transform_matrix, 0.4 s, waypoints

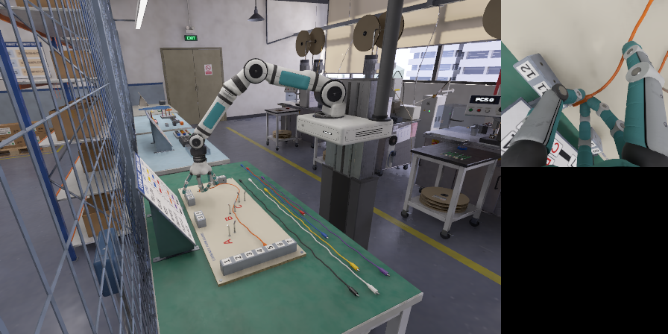R 644 -205 883, -1 0 -100, -16 99 0, 7, tips 0 -11 145, 89 -29 145, 6 10 145, -6 10 145, -89 -29 145. Base. Camera 883 987 1443, -36 -86 -36, -92 40 -4
matrix: -0.987 -0.161 -0.010 0.644 -0.161 0.987 0.000 -0.205 0.010 0.001 -1.000 0.883; gripper: 0.007; thumb: 0.000 -0.011 0.145; index: 0.089 -0.029 0.145; middle: 0.006 0.010 0.145; ring: -0.006 0.010 0.145; little: -0.089 -0.029 0.145
base: 0.000 0.000 0.000

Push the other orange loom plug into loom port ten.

matrix: -0.990 -0.140 -0.003 0.654 -0.140 0.990 -0.001 -0.202 0.003 0.000 -1.000 0.843; gripper: 0.000; thumb: 0.000 0.006 0.133; index: 0.088 -0.029 0.145; middle: -0.002 -0.003 0.135; ring: 0.003 -0.004 0.134
base: 0.000 0.000 0.001
